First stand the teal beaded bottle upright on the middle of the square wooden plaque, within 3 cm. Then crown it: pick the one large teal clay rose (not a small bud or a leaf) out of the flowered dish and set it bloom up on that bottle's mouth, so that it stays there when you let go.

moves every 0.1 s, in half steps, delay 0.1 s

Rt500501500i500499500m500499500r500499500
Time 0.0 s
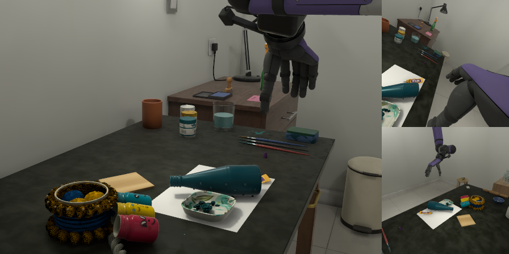C515 R541536440496599516555489583093t515490622i521603619m504605623r487605619l472601598e567489349

R498498504500498497500t500504501i500498501r500496500l500498501
R495498513499492496500t500517503i500492503m500495501
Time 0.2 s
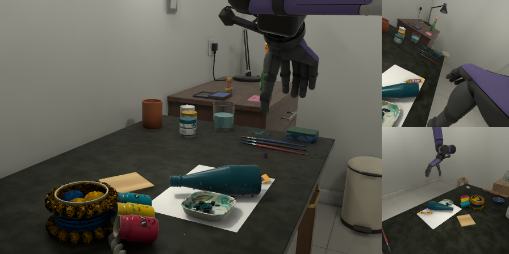C515 R541536440496599516555488583093t515491622i521603619m504605623r487605620l472601598e567489349

R490492524500484492500t500505501i500498501m500498500l500498501
R485484531499478487500t501518501i500492502m500494501
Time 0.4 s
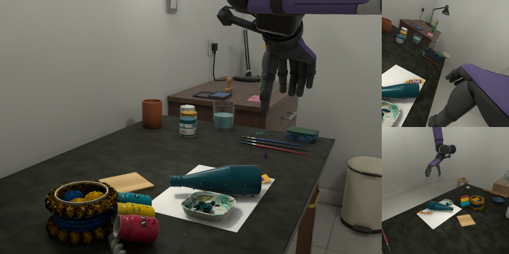C515 R541535442498599516551488585086t515499624i521599621m504602623r488602620l472600599e566489350

R477474533500472483500t500493498i500502500m500499500
R471466533500470480500t500503500i500496501m500498500
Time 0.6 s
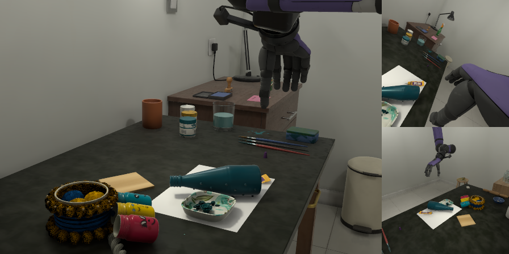C515 R539533445502599515543486589078t515505624i521596621m504600624r488601620l472599600e565488351

R472464529500472477500t500489498i500504499m500502499
R470462532499472476500
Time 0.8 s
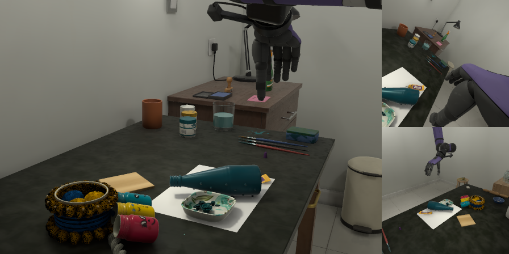C515 R536530448508598516531482593082t515501624i521596621m504600623r488601620l472599600e564488353

R471466533496474473500
R471470536498476472500
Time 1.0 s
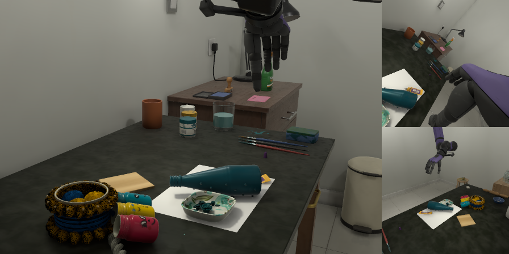C515 R533526452515597517520481596089t515496622i521599620m504601623r488601620l472599600e561486356

R469476538496480470500
R471482539492482469500
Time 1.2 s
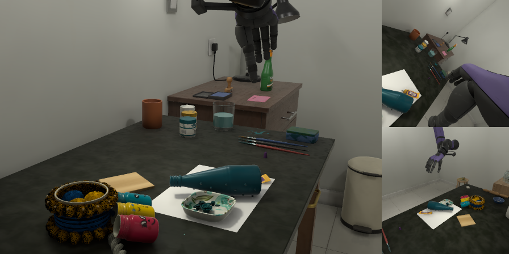C515 R530523456524596517510480598091t515495622i521600620m504601623r488601619l472599600e557484359

R468484545489486469500
R471488545489490469500
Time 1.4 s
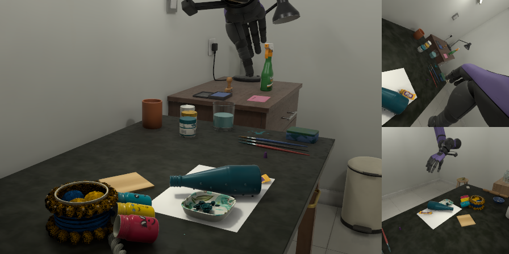C515 R528521460534593516501483598091t515494622i521600620m504601623r488601619l472599600e551481364

R469488540489492469500
R471486530488492470500
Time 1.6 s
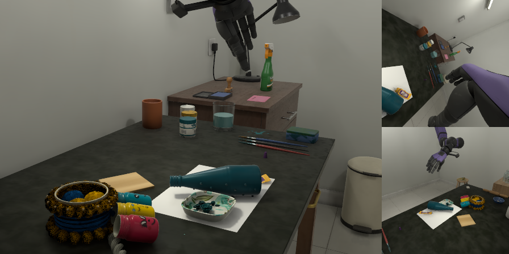C515 R524519466546588513495488599091t515494622i521600620m504601623r488601619l472599600e542472372

R477484519489494474500
R484486507493496481500
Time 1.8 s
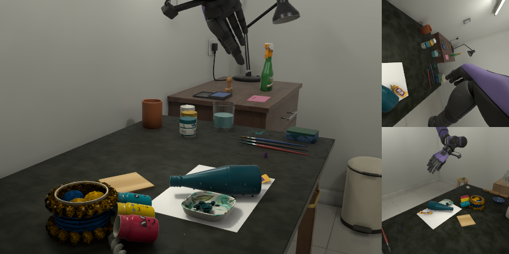C515 R522518468553584511492492599091t515494622i521600620m504601623r488601619l472599600e538469375

R492490500496498490500
hold
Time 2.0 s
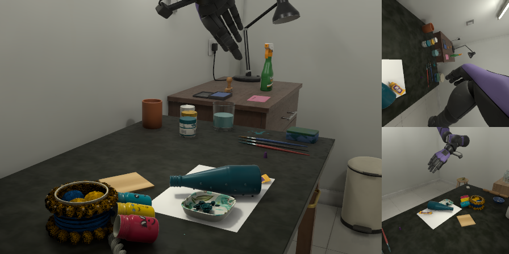C515 R521516468558581510491494599091t515494622i521600620m504601623r488601619l472599600e534465377

hold
hold
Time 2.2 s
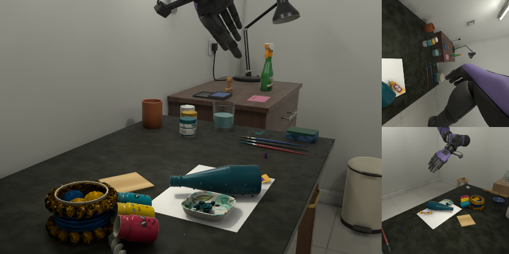C515 R521516468558581510491495599091t515494622i521600620m504601623r488601619l472599600e533464378

hold
R500504500
R500512500e501514499
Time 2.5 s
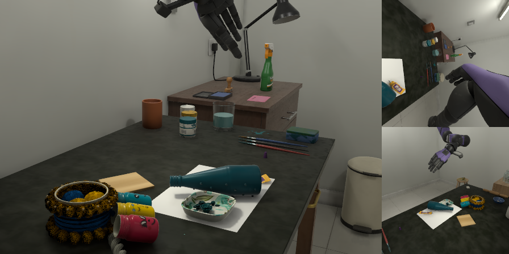C515 R521516468558581510491495599091t515494622i521600620m504601623r488601619l472599600e533464378

R500522500e501526499
R500532500e501536499
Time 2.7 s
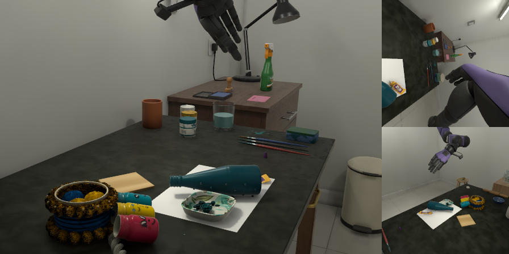C515 R521518468558581510491495599091t515494622i521600620m504601623r488601619l472599600e534464378

R500540500e501542499
R500550500e501546499
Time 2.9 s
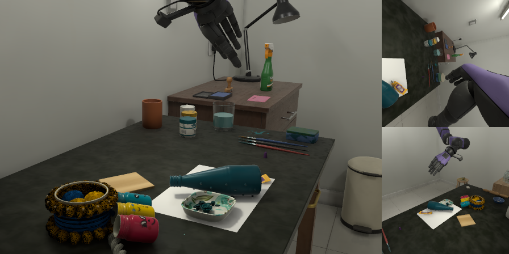C515 R521522468558581510491495599091t515494622i521600620m504601623r488601619l472599600e534468378

R500558500e501548499
R500556500e501546499
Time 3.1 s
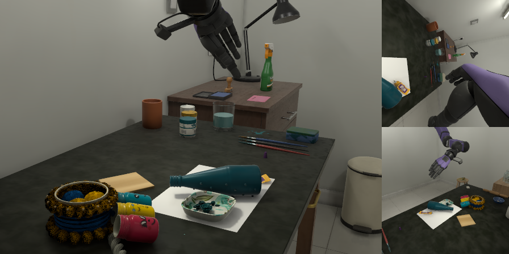C515 R521528468558581510491495599091t515494622i521600620m504601623r488601619l472599600e534473378

R500548500e501546499
R500542500e501546499
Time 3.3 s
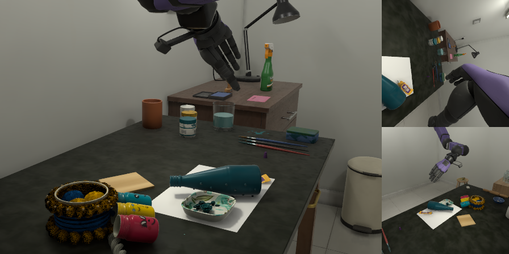C515 R521535468558581510491495599091t515494622i521600620m504601623r488601619l472599600e534480378

R500542500e501546499
R500544500e501546499
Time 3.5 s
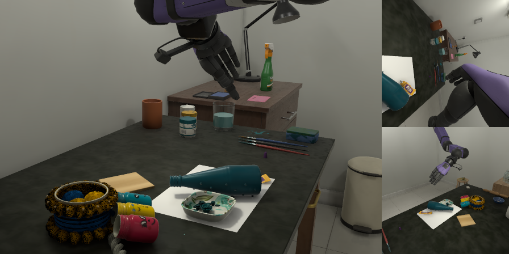C515 R521538468558581510491495599091t515494622i521600620m504601623r488601619l472599600e534483378

R500546500e501546499
R500546500e501546499
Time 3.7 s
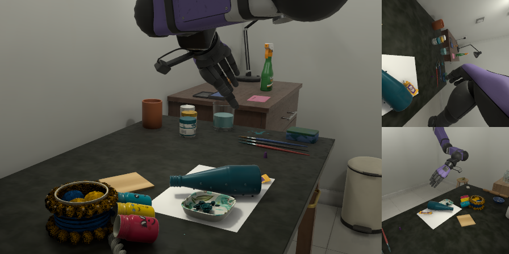C515 R521543468558581510491495599091t515494622i521600620m504601623r488601619l472599600e534488378

R500544500e501546499
R500546500e501546499
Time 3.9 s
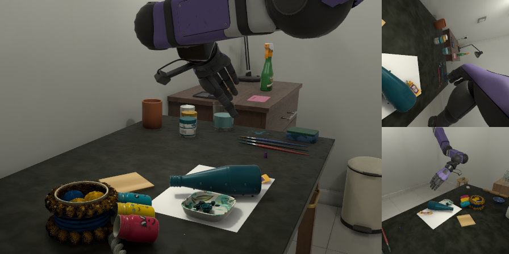C515 R521549468558581510491495599091t515494622i521600620m504601623r488601619l472599600e534495378

R500544500e501546499
R500544500e501546499
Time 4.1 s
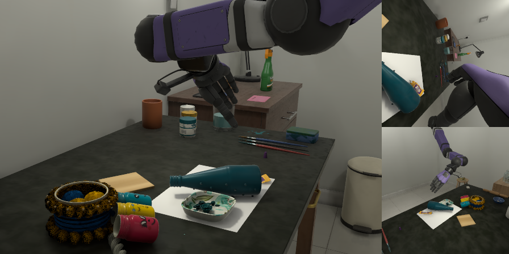C515 R521553468558581510491495599091t515494622i521600620m504601623r488601619l472599600e534497378

R499546501e500546500
R500546500e500546500
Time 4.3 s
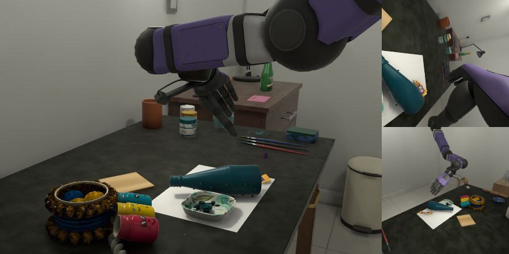C515 R521557468558581510491495599091t515494622i521600620m504601623r488601619l472599600e534502378

R500546500e501546499
R500542500e501546499
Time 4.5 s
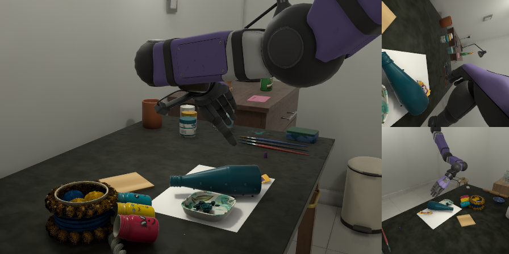C515 R521563468558581510491495599091t515494622i521600620m504601623r488601619l472599600e534509378

R500536500e500546500
R500524500e500536500
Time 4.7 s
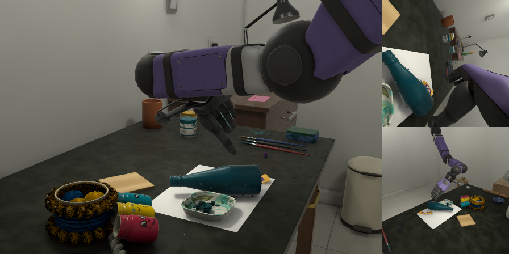C515 R521567468558581510491495599091t515494622i521600620m504601623r488601619l472599600e534512378

R499512501
hold
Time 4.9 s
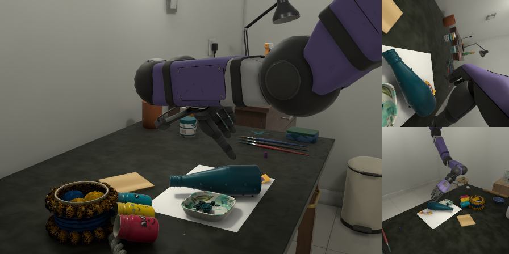C515 R521569468558581510491495599091t515494622i521600620m504601623r488601620l472599600e534516378

hold
hold
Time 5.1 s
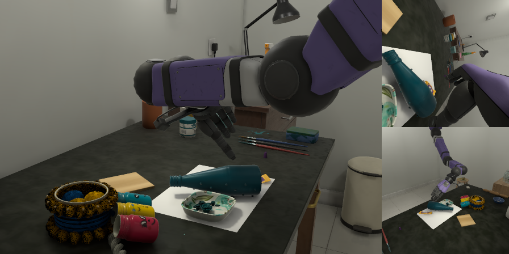C515 R521569468558581510491495599091t515494622i521600620m504601623r488601619l472599600e533516378

hold
R500502500
R503510500
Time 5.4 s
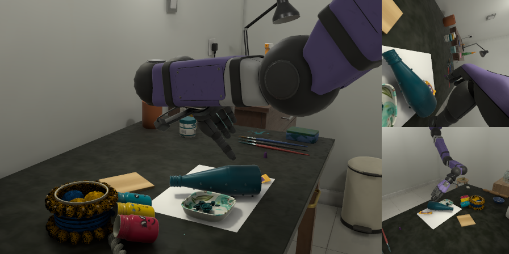C515 R521569468558581510491495599091t515494622i521600620m504601623r488601619l472599600e533516378

R507522502500498500500
R513542505
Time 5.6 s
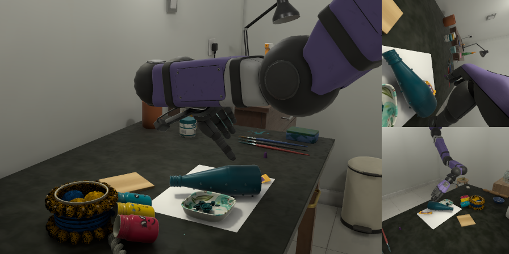C515 R521569468558581510491495599091t515494622i521600620m504601623r488601619l472599600e534516378

R515556505
R515560505
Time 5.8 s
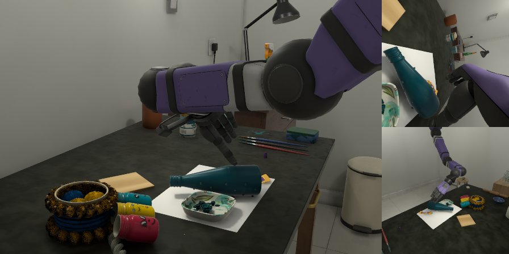C515 R522573469558581510490495599091t515494622i521600620m504601623r488601619l472599600e535517378

R514556506
R513550505
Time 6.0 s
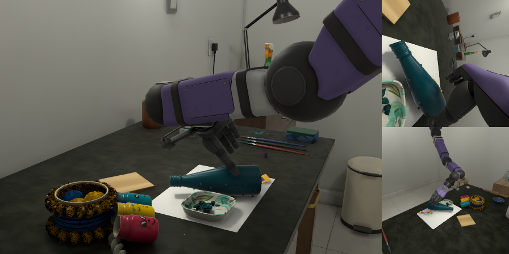C515 R524581469558581510490495599091t515494622i521600620m504601623r488601619l472599600e536518378

R511540503
R507528502
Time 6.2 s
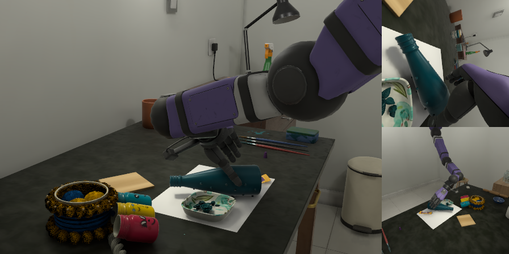C515 R525585470558581510490495599091t515494622i521600620m504601623r488601619l472599600e536518379

R504516502
R501506501
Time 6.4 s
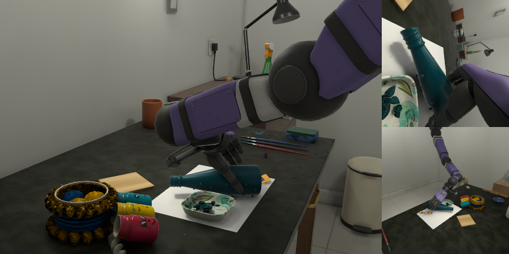C515 R526588470558581510490495599091t515494622i521600620m504601623r488601619l472599600e537518379

R500502500
hold
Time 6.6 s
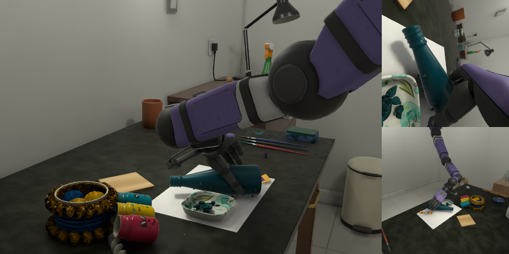C515 R526589470558581510490495599091t515494622i521600620m504601623r488601619l472599600e537517379

Rt500504500i500496501m500495500r500496500
Rr500495500l500499501
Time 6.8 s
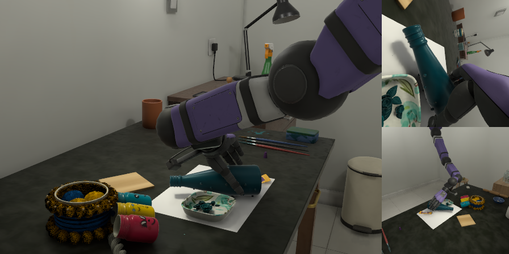C515 R526589470558581510490495599090t515495622i521599621m504601623r488600620l472599600e537517379

Rt500504500i500496501m500495500
Rt500505500m500495500r500496500
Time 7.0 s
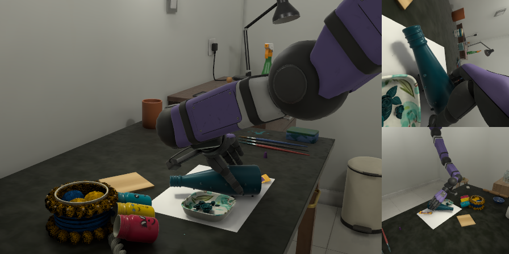C515 R526589470558581510490495599084t515498622i521596621m504597623r488597620l472599600e537517379

Rm500495500r500496500l500497501
Rt500504500i500499500m500495500r500496500l500497502
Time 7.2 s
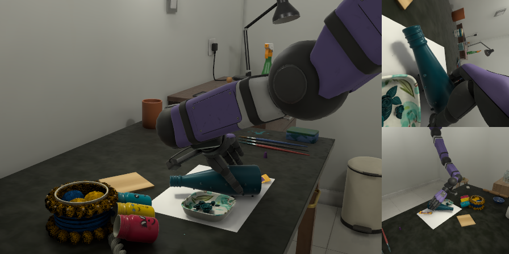C515 R526589470558581510490495599080t515500622i521595621m504595623r488595620l472598600e537517379

Rt500504500m500495500r500496500l500498501
Ri500496501m500495500r500496500l500501500
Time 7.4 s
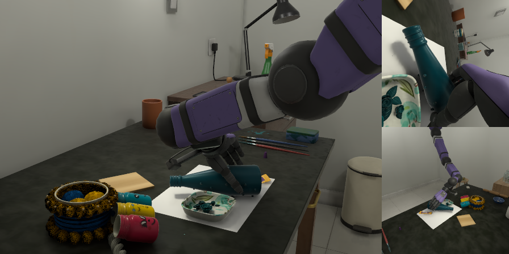C515 R526589470558581510490495599076t515502622i521595622m504592623r488593620l472596601e537517379

Rt500503500i500488501m500495500r500495500l500498501
Rt500503500i500487501m500495500r500495500l501497502
